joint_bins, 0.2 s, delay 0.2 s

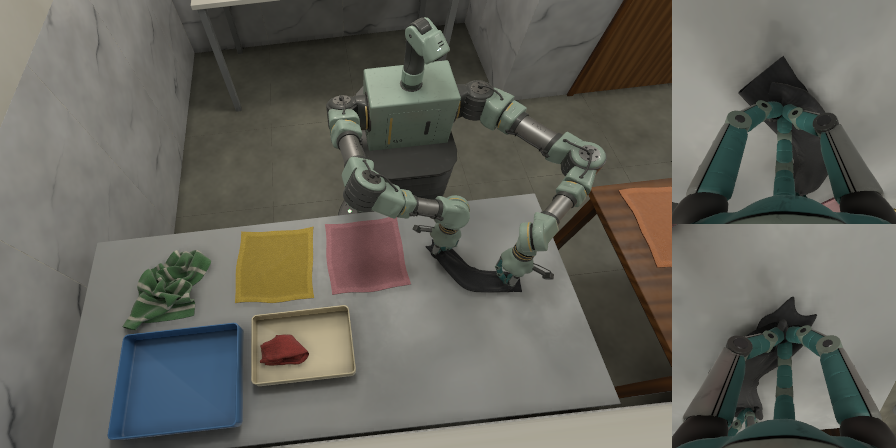R joints 106 0 -115 97 -96 75 112, 430 62 826, 0 0 -100, -72 69 0, 2, tips 0 -8 147, 9 5 147, -8 6 147. L joints 93 43 -99 94 -120 91 11, 560 247 824, 13 -3 -99, 96 -23 13, 0, tips 0 6 147, 10 -4 147, -6 -3 147. Torso joints 263. Base. Camera 956 -269 2029, -48 0 -88, 9 99 -5

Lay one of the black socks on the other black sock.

128 129 128 129 128 128 129 74 128 104 133 152 142 136 104 142 137 128 128 128 127 128 128 127 77 128 153 133 152 114 136 103 113 137 128 128 128 128
